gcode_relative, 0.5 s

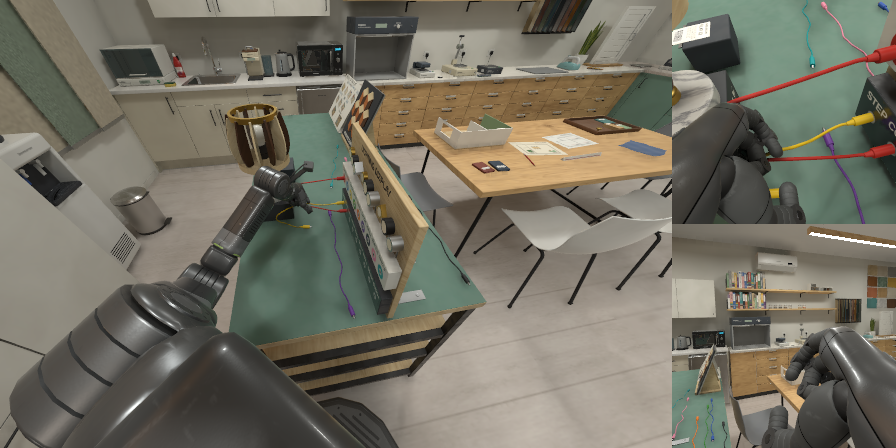R 387 -334 451, 37 79 -49, 79 1 62, 15, tips 17 25 107, 17 68 108, 6 43 75, -10 40 66, -22 39 60. L 509 468 109, 29 -35 -89, -65 -76 9, 15, tips 17 -26 106, 17 -68 108, 6 -43 74, -10 -40 66, -21 -39 60. Base. Head 35 44. Camera 63 45 609, 59 41 -69, 57 -82 0

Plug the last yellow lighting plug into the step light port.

T1 G91 G1 X-2.8 Y1.5 Z1.2 A0.0 B-0.1 C0.0 S15.3
T2 G91 G1 X-38.8 Y-5.2 Z-21.0 A2.3 B3.6 C0.8 S15.2
M100 (base) -0.2 0.2 0.2
